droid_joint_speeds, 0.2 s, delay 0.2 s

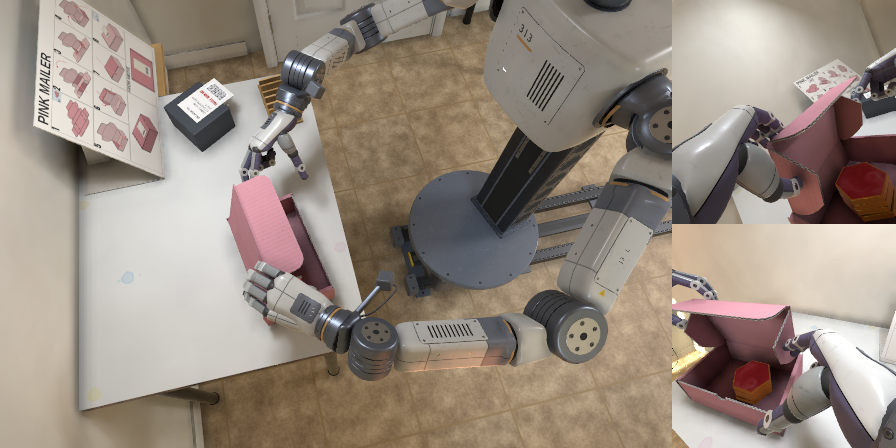R joints 32 35 -27 109 46 -55 53, 613 -119 942, 18 67 -72, 98 -7 18, 96, tips 15 -9 124, 23 103 125, 6 103 126, -10 40 66, -22 39 59. L joints 60 31 -48 68 115 -44 -49, 711 81 985, 22 -63 -75, -48 60 -64, 55, tips 14 -12 124, 21 -83 125, 4 -82 125, -13 -82 121, -28 -84 109. Torso joints 646. Camera 717 344 1761, -18 -36 -92, -87 49 -2

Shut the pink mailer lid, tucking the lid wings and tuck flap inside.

[0.00, 0.00, 0.00, 0.01, 0.00, 0.00, 0.01, 0.01, 0.000, 0.000, 0.000, 0.000, 0.000, 0.000, 0.000, 0.000, 0.000, 0.000, 0.000, 0.000, 0.000, 0.000, 0.000, 0.00, 0.01, 0.00, 0.01, 0.00, 0.00, 0.01, 0.44, 0.002, -0.003, 0.005, -0.001, 0.003, 0.005, 0.000, 0.000, 0.000, 0.000, 0.000, 0.000, 0.000, 0.000, 0.000, 0.000]
